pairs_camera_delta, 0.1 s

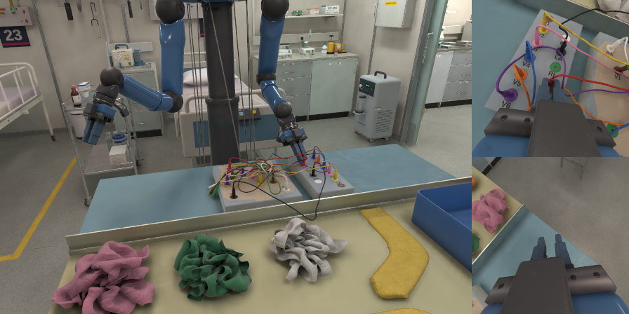R -483 -56 1048, -27 95 -13, -86 -19 47, 21. L 270 5 1287, 30 90 -31, -92 20 -34, 10. Base. Camera 630, -3 -91 -42

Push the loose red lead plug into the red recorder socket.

R: position x=+1 y=+0 z=-1 rotation rx=+0.1 ry=+0.0 rz=+0.0 | L: position x=+1 y=+11 z=+5 rotation rx=+2.2 ry=-0.4 rz=+0.6 grip=-10 | base forward=+0 left=+0 turn_left=+0.0
